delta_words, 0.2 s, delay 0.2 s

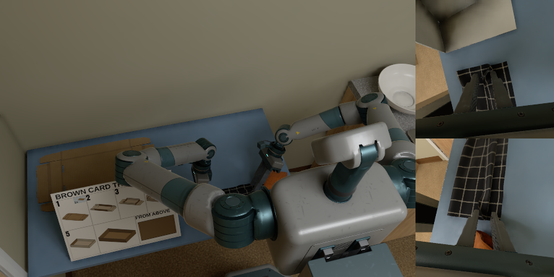R 256 1520 829, -37 82 -44, -23 38 90, 26. L 5 1523 746, -11 90 -41, -16 39 91, 26. Base. Camera 1550, 3 82 57, 100 -4 0

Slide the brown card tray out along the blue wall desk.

R up 3 away 2 tipaway 0 L up 3 away 2 B500500500
